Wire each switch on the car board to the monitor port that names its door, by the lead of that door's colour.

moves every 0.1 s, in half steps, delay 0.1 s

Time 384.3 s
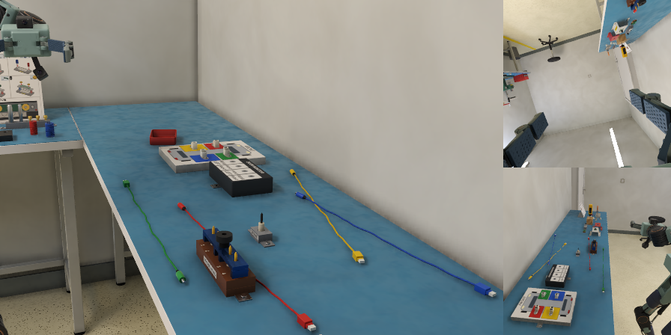C517 R393530520535512407593499536138e289484586

hold
B502498500
B506493500
B511486500
B516479500
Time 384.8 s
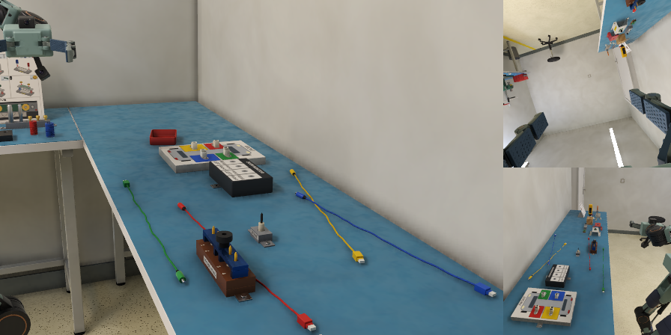C517 R397530519536512407593499536138e293484584

B521473500
B524469499
B526467499
B526467500
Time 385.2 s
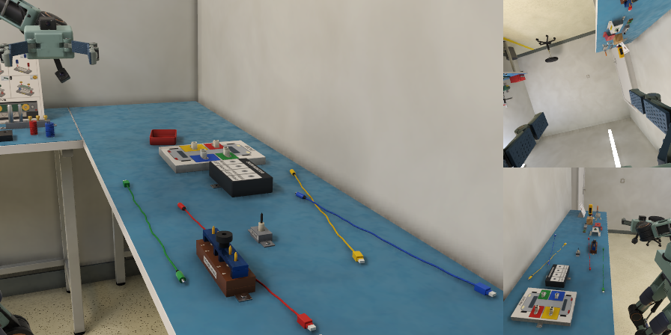C517 R412530512535512407594499535138e308484578

B525468500
B522471500
B519476500
B515482500
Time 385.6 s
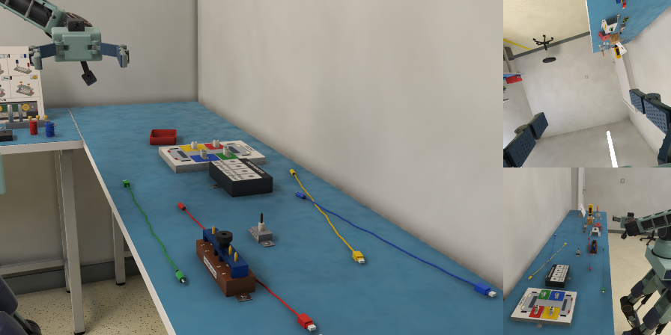C517 R426530507535512407594499535138e320483573

B510488499
hold
hold
hold
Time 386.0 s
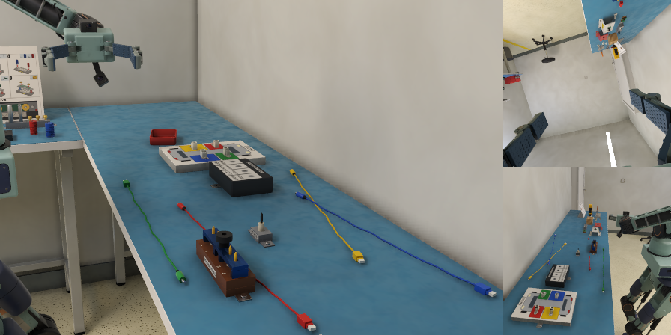C517 R431530505535512407594499535138e327484570

hold
hold
hold
R511498495512500497460
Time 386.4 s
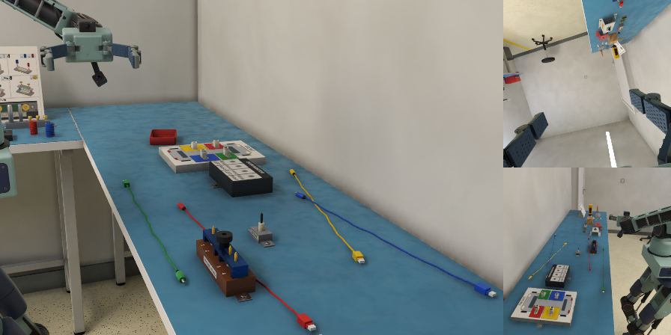C517 R431530505535512407594499535138e327484570

R526496489527500495460e521442460
R536498482539496493460e525416428
R545504477546490489460e512422417
R554514470548488486460e509442429
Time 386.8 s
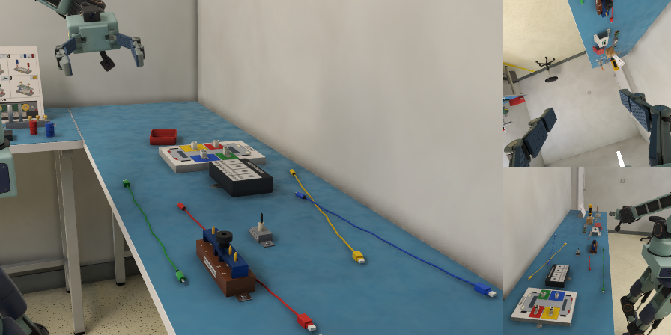C517 R437529502538531413593487536107e331473562

R563528465546486483460e520458450
R569554464536488488460e546468483
R564578467525490495462e578482517
R551592474512492501500e599488530
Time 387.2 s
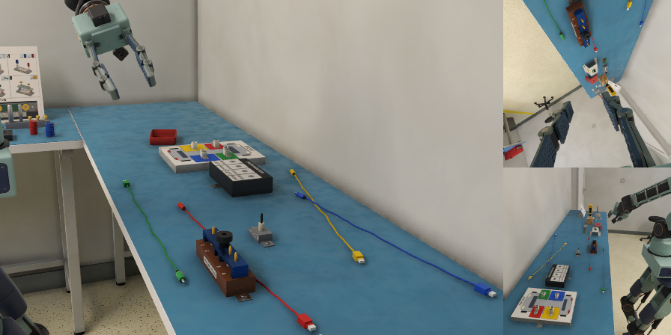C517 R451538494548552430588468536049e337462551

R537594480501496506500e609494529
R526598487496496514500e609518549
R521602492494496517500e606546571
R515606494491496521500
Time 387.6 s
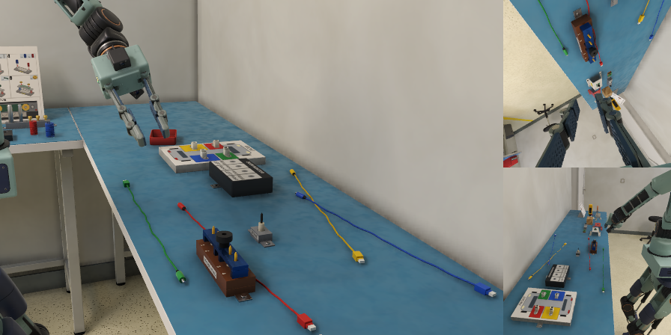C517 R460562490546556431589476539032e367465564

R511612495489496525500
R506608497491498523500
R504594498495502522500
R502574498500502518500
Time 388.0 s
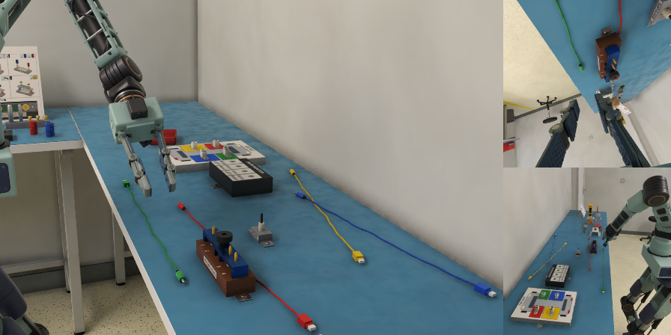C517 R461583489538557427591492541032e383479576

R500556498501502512500
R498534502501502506500
R500512502
R500502500
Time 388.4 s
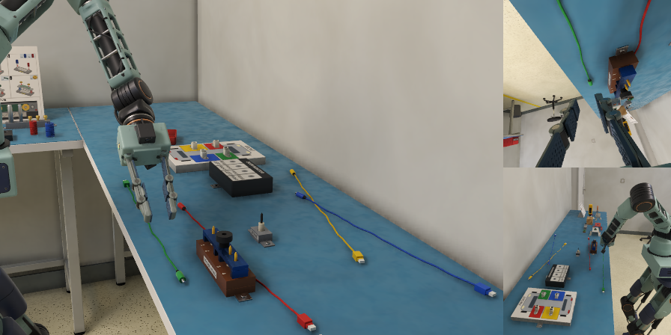C517 R461594489532559426592500539032e394487578

R500500500
hold
R505502491
R515506476502498502500
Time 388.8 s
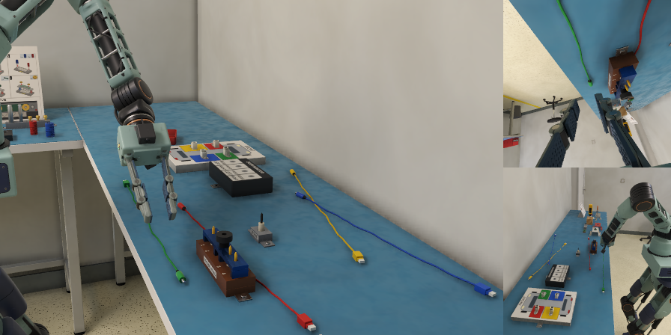C517 R462594489532560426592500539032e395486578

R523516462504498502500
R528528453506498503500
R530540451506498503500
R526550455504498500500
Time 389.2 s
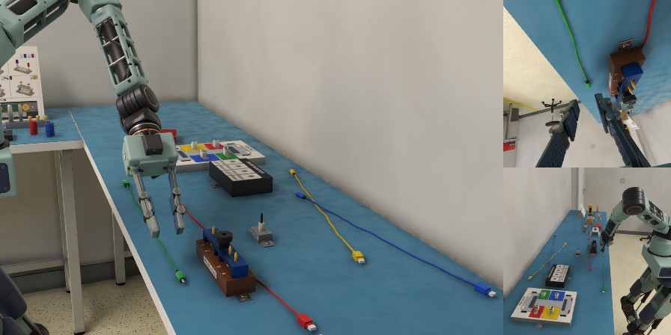C517 R468601478531563429592501540032e407494577

R518548468
R510536481
R507524489502500500500
R503514494
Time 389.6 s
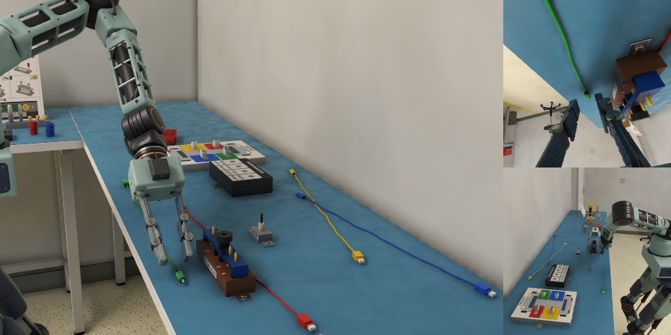C517 R471609473531563429591500541032e413506579

R500508498
R500502500
hold
hold
hold
